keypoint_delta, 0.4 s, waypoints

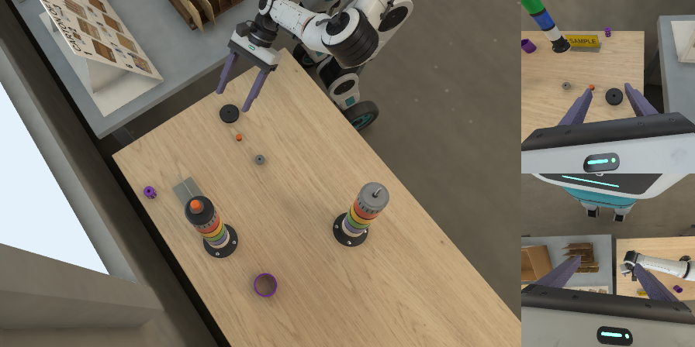R -18 650 840, 0 100 0, 41 0 -91, 128. L -117 1046 574, -44 70 -56, -78 1 63, 78. Base. Camera 1132, -4 94 33, 100 4 0

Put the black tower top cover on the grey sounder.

R500500500 L489523504498500506494501502 B500500500
